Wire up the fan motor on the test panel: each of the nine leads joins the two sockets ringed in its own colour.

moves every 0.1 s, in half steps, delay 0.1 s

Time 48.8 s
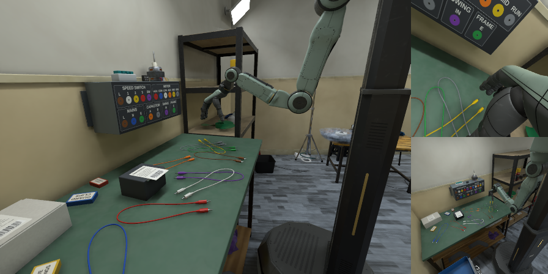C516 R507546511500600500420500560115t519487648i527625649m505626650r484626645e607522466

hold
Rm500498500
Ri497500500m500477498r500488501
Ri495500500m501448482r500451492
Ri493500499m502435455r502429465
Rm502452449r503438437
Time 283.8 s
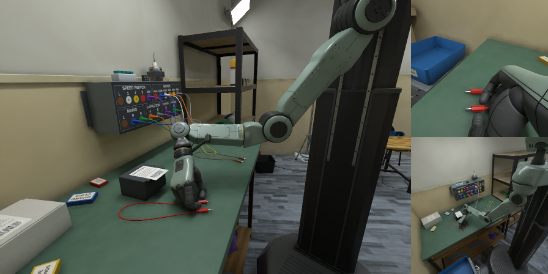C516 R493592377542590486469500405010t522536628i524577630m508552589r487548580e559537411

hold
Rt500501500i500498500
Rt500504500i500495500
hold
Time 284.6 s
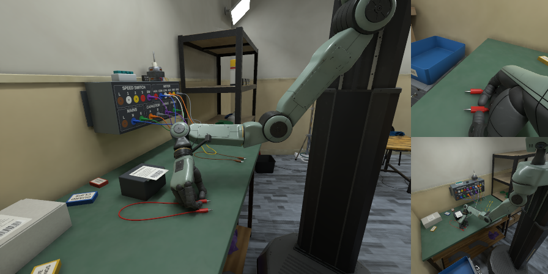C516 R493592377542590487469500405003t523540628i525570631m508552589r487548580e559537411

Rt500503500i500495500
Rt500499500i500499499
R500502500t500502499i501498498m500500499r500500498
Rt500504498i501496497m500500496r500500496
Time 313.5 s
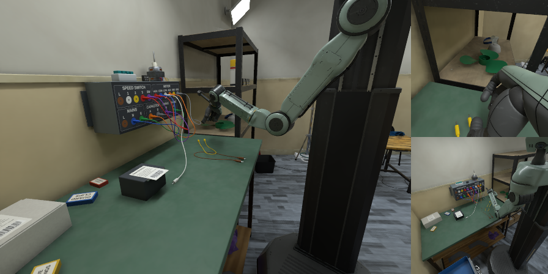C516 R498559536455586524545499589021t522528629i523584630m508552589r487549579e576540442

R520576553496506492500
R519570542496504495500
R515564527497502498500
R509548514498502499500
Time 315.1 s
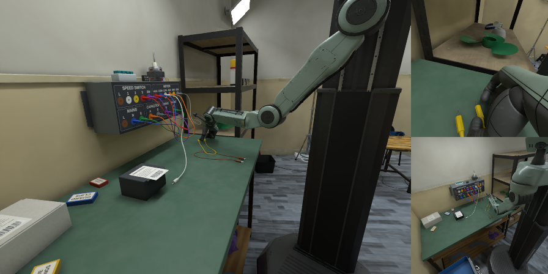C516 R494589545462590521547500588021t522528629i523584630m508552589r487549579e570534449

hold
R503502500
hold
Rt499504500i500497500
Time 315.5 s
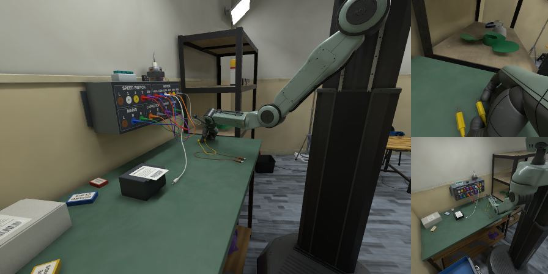C516 R494592545462590521547500588021t523528629i523584630m508552589r487549579e570534449

R500502500t499505500i500495500
hold
Ri501495500
Rt500502500i501495500
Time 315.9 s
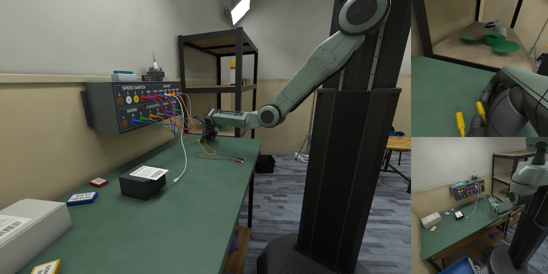C516 R494592545462590521547500588015t522532629i523580630m508552589r487549579e570534449

hold
Rt500503500i500495500
Rt499503500i500495500
Rt499504500i500495500
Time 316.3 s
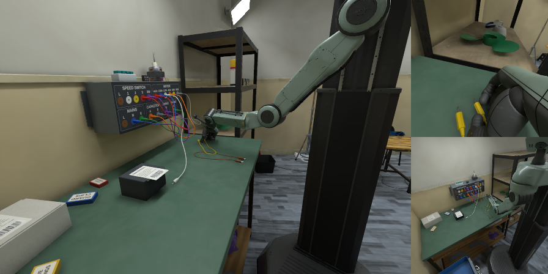C516 R494592545462590521547500588010t523534629i524574631m508552589r487549579e570534449

Rt499501499i500498499
Rt500504499i501497499m500500497r500500498
Rt500505498i501495498m500500496r500500496
Ri501495498
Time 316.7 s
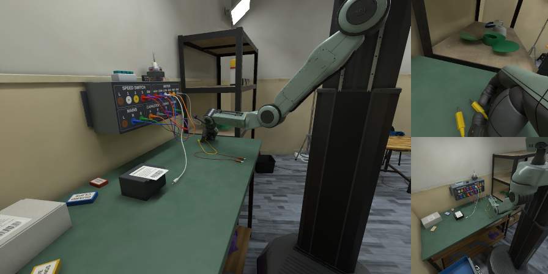C516 R494592545462590521547500588005t523537628i524571630m508552588r487549579e570534449

Rt500505499i500496499m500500496r500500496
Rt500503500m500500496r500500497
Rt500501500i500499500r500500497
Rt500501500i500499500m500500496r500501497
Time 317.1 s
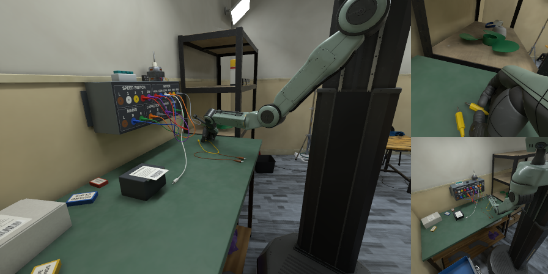C516 R494592545462590521547500588000t522541627i525568629m508552583r487549574e570534449

R503490502t500502499i500498499r500501497
R511470506i500497499m500500496r500501497
R527452511t501504499i501496499m500501497r500501497
R543444516500502500500
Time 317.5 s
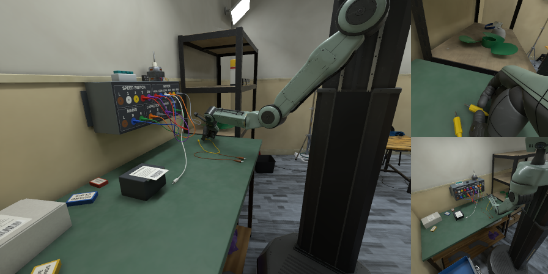C516 R496587546462590521547500588000t522541627i525567630m508553579r487550570e571534449

R536434505503502500500t501505499m500501498r500501498
R506420479t501506498i501495498r500501499
R483412457504500498500t501507498i501494497
R474410448504498498500t501507497i501493496
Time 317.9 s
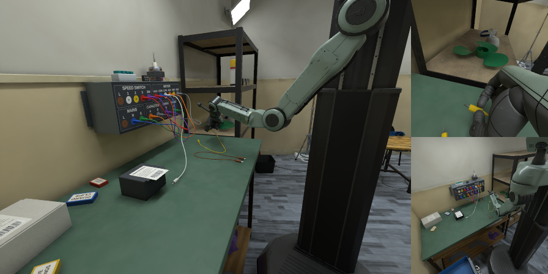C516 R501571545462590523548498588000t523541628i525567631m508554576r487551568e575537447

R477414445t501509496i501492495
R481412445i501491495
R483410447503498500500t501510495
R482408451t502511495i502490495
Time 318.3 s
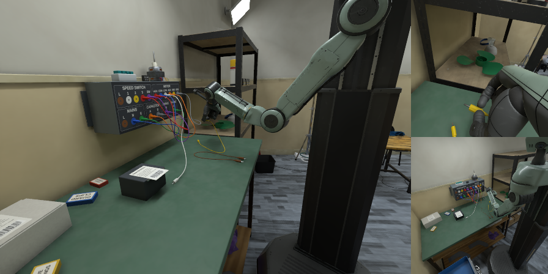C516 R497552533462589524547496588000t522541629i525567630m508554576r487551568e572537443

R482406454503498500500
R486404456504498501500
R491406456504496501500
R495404454504494501500
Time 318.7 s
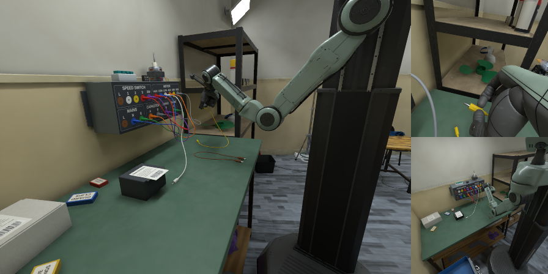C516 R494532523461588527546493589000t523542628i525567631m508554576r487551568e566535441

R498406450506496502500
R497408448505496504500
R485418453499496502500
R461430463493498500500
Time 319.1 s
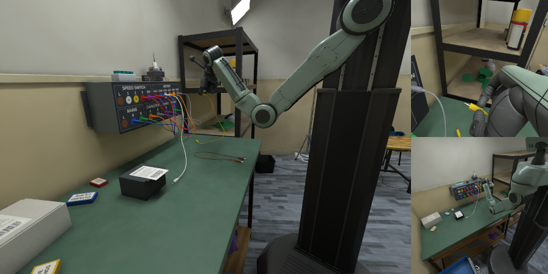C516 R493512512458586529543491590000t523542628i525567631m508554576r487551568e560531439

R439460484487502498500
R426500511484506495500
R423524529485506493500
R426534531488504496500
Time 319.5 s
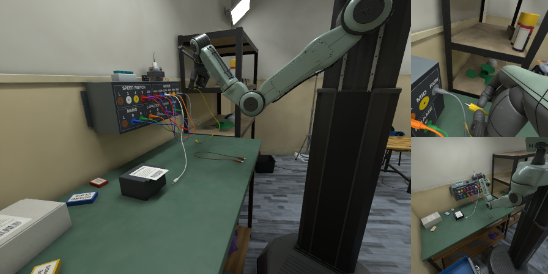C516 R480507511462590521545499589000t523542628i525567631m508554576r487551568e548519442

R433536529
R443528522499500502500
R458516516
R478506509
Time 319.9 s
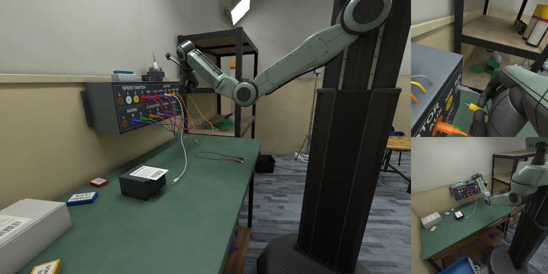C516 R466513516464592517547502588000t523542628i525567631m508554576r487551568e541510445

hold
R500500500t501508496i502491495
Rt500505498i501494497m500501499r500501499
Rt500504498i501495497
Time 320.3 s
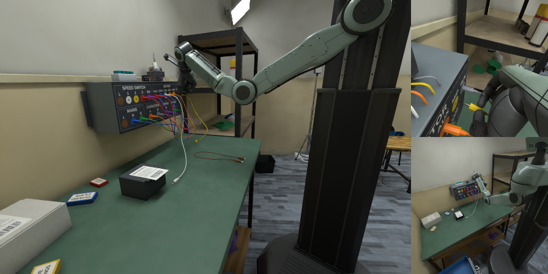C516 R465514517463591518547502588000t523542628i525567631m508554576r487551568e540508446

R498500499497500500500
R496500499493500502500
R494500501492500504500
R494500501492500504500
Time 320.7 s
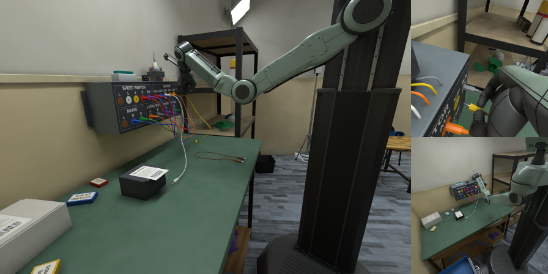C516 R464514517462591515547505588000t523542628i525567631m508555575r487552567e540507446

R494500501492500504500
R494500501491500506500
R494500501491500506500
R494500501492500504500
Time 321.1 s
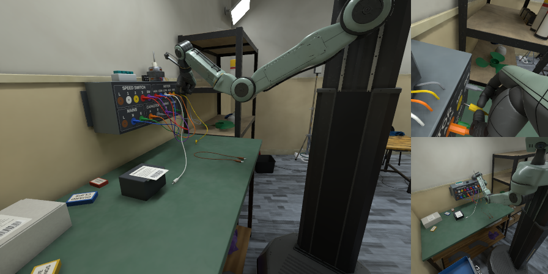C516 R462514517459591509546513588000t523542628i525567631m508555575r487552567e540505448

R494500501
R494500501
R493500502
R493500502
